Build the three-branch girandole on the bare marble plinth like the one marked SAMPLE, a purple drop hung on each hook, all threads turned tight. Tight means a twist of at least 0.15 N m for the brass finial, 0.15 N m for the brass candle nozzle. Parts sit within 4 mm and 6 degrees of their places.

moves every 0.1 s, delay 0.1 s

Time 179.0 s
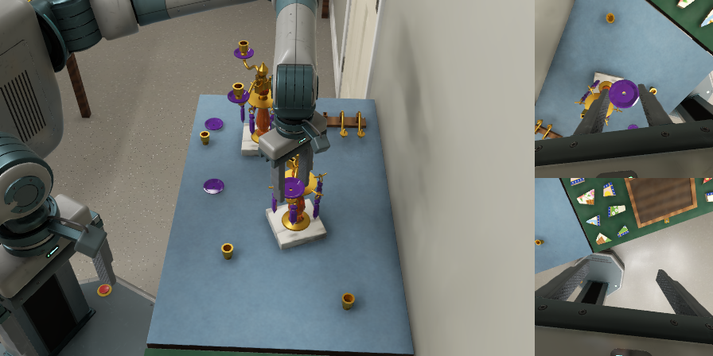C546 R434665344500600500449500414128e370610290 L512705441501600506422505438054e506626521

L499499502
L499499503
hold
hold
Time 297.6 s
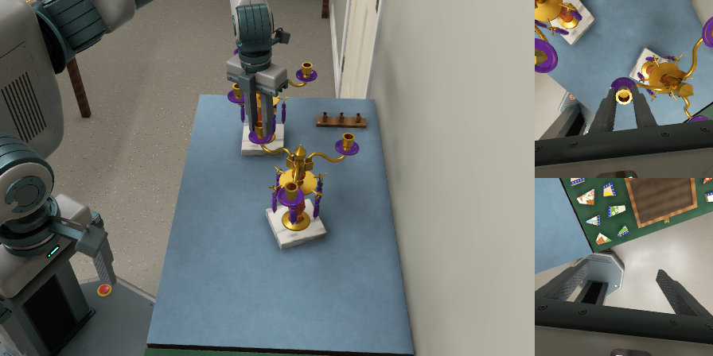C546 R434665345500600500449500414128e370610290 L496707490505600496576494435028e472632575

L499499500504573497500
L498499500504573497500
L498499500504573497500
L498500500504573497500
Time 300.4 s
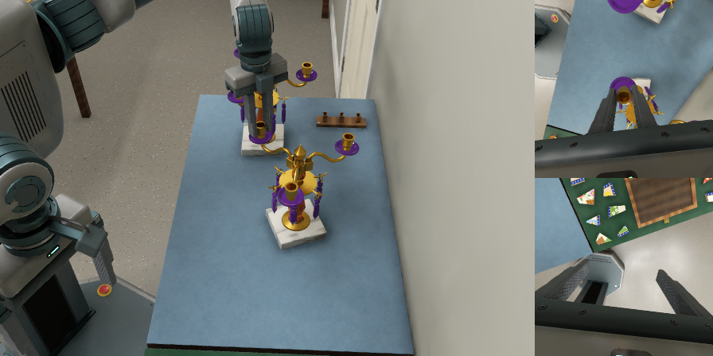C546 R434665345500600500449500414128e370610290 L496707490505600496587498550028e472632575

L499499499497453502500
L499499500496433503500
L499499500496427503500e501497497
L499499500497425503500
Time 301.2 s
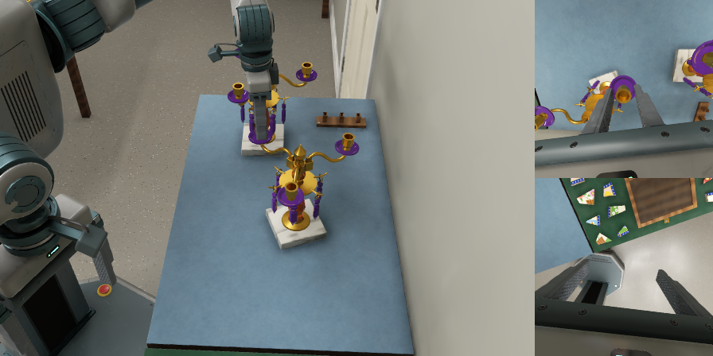C546 R434665345500600500449500414128e370610290 L496708490505600496479505598040e472632575

L499499500496425503500
Re500501500 L499499500496425503500e502497498
L499499500496424503500
L499499499496424503500
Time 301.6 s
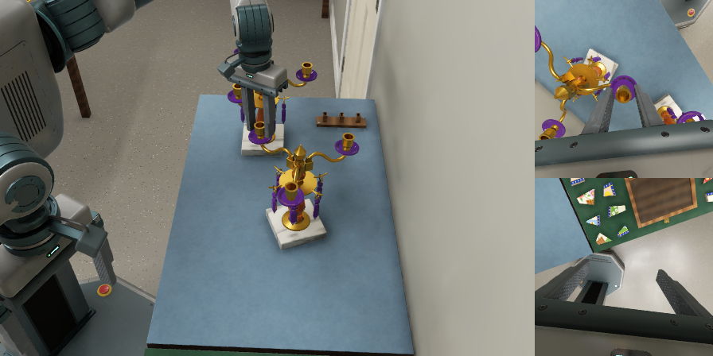C546 R434665345500600500449500414128e370610290 L496708490505600496412506548040e472633575

L499499500496425504500
L499499500497425504500
L499499500497425504500
L498499500497424503500e503498497
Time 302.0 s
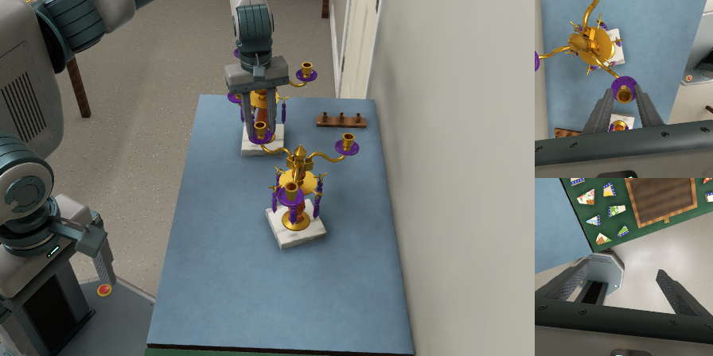C546 R434665345500600500449500414128e370610290 L496708490505600495406503465040e472633575

L498499500496424503500
L498499500496425503500
L499499500496425503500
L499499500496425503500e501498498
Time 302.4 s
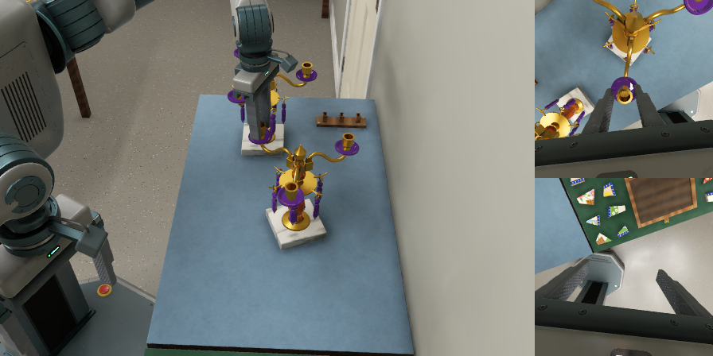C546 R434665345500600500449500414128e370610290 L496708490505600496466498406040e472633575

L499499500496424503500
L499498499496424503500
L499499499496428503500
L498499500497449502500
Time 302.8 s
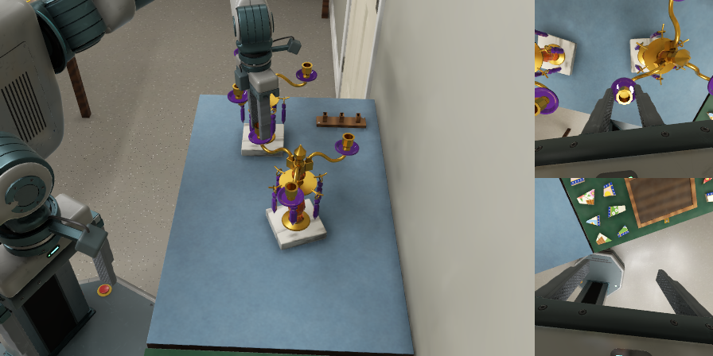C546 R434665345500600500449500414128e370610290 L496708490505600496549494413040e472633575

L499499500498472501500
hold
L499499500500497500500
hold
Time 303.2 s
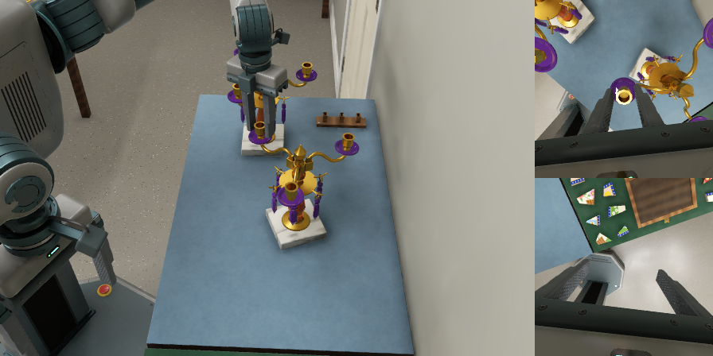C546 R434665345500600500449500414128e370610290 L496708490505600495582493443040e472633576

hold
hold
L498499500501524499483
L498499500502548498500e501496497
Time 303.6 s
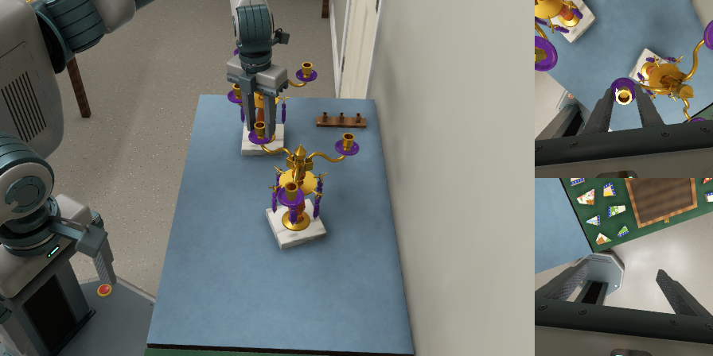C546 R434665345500600500449500414128e370610290 L496708490505600496583494444040e472633575

L499499500503567497500
L499498500504573497500
L499499500504575497500
L498499500504575496494
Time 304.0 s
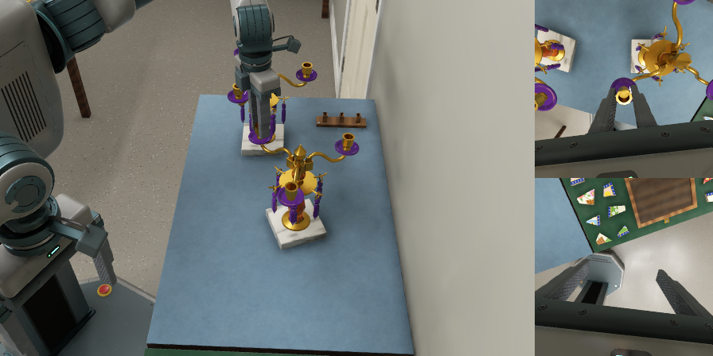C546 R434665345500600500449500414128e370610290 L496708490505600495534494406028e472633575

L498499500504576496500
L498499500504576496500
L498498501504576497500e502497497
L498498501504575497500
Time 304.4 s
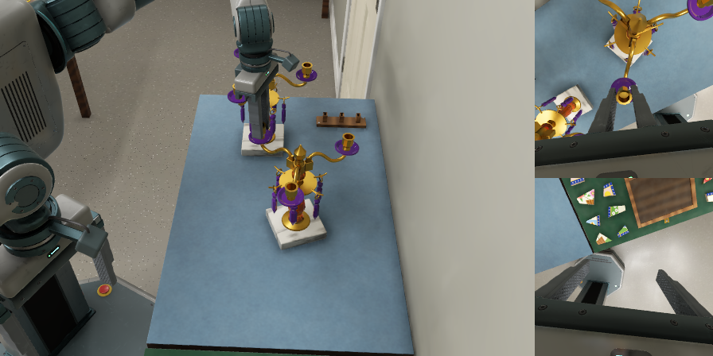C546 R434665345500600500449500414128e370610290 L496708490505600495451498413028e472633575

L498498501504575497500
L498499501504575496500
L498499501504576496500
L498499500504576496500e501498498
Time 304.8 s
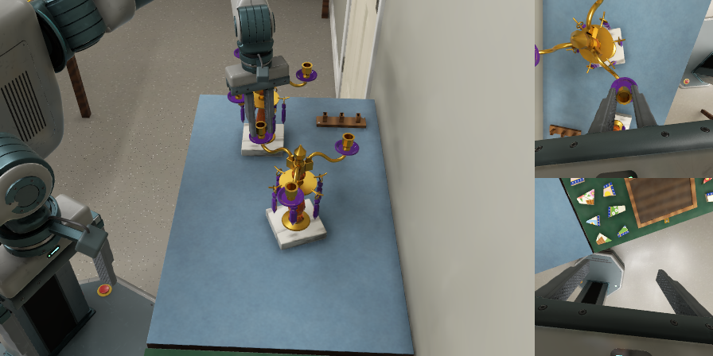C546 R434665344500600500449500414128e370610290 L496708490504600496402503480028e472633575

L498498500504576496500
L498498500504575496500
L499498500504575496500
L499499500504575497500
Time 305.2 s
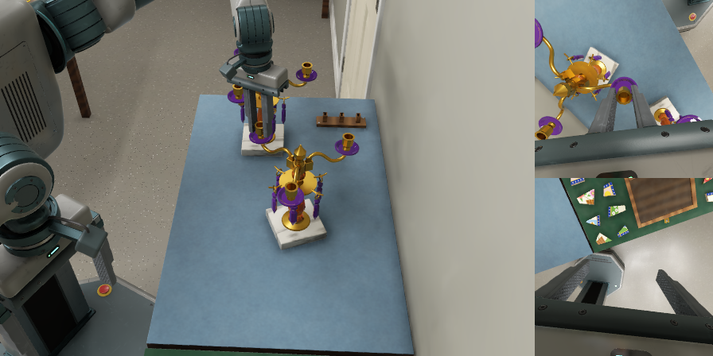C546 R434665345500600500449500414128e370610290 L496708490505600496421506561028e472633575

L499499500503575497500e500497499
L499499500503576497500
L499499500503576496500
L499499500503576496500
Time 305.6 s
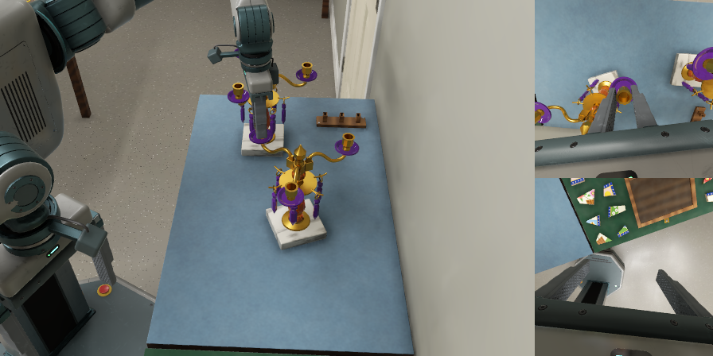C546 R434665345500600500449500414128e370610290 L496708490504600496495504600028e472632575

L499499500503575496500
L499499499504571497500
L499499499503552498500
hold
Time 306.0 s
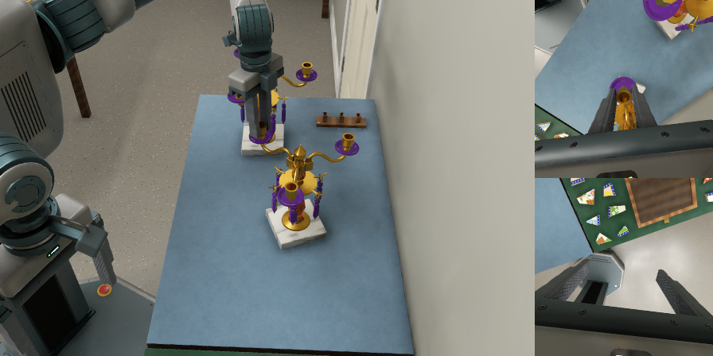C546 R434665345500600500449500414128e370610290 L496708490505600495572500570028e472633576

hold
hold
hold
hold
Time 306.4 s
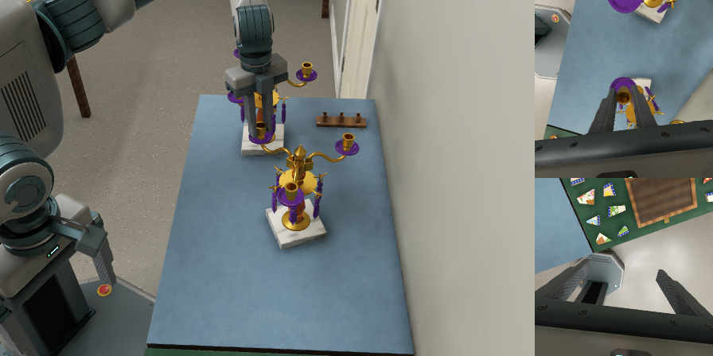C546 R434665345500600500449500414128e370610290 L496708490504600496587498550028e472633575

L500499500499477500512e501497498
L500499500498454501500
L499499500497436502500
L498499500496430503500
